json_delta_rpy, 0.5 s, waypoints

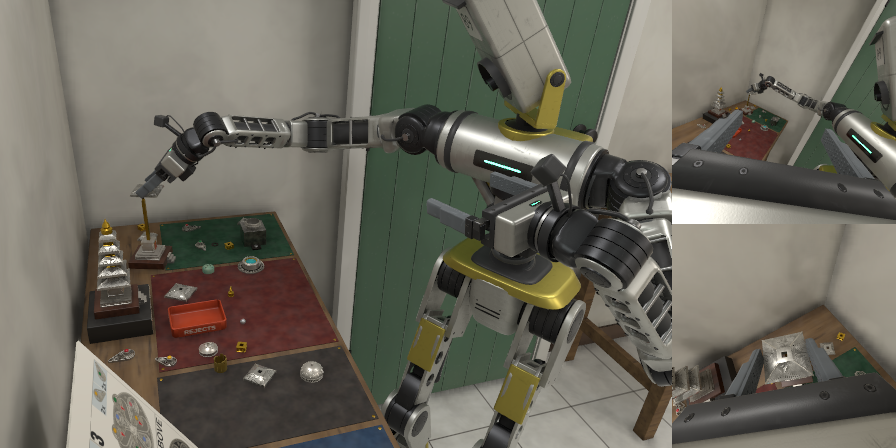R 435 -690 200, 47 -56 -69, -76 -65 1, 59. L 420 88 441, -25 -97 -7, -96 24 12, 110. Base. Camera 1077 398 750, -69 -56 -46, -65 75 6

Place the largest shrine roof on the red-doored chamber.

{"right": {"position": {"x": 7.9, "y": -9.1, "z": -14.0}, "rotation": {"roll": -0.3, "pitch": -1.4, "yaw": 0.5}, "grip": 0.46}, "left": {"position": {"x": -0.1, "y": -0.2, "z": -0.1}}}
